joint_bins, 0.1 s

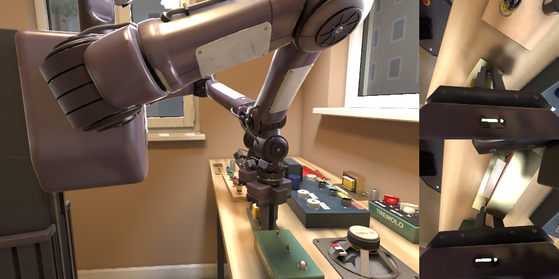R joints 112 19 -128 108 -55 11 74, 428 -82 23, 0 0 -100, 98 20 0, 15. L joints 102 15 -117 95 -66 9 91, 462 39 23, 0 0 -100, 98 20 0, 15. Torso joints 685. Base. Camera 120 -562 338, 30 94 -15, 95 -31 -2

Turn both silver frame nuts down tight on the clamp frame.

127 128 129 128 126 127 136 0 129 127 127 128 129 129 121 0 128 128 128 128
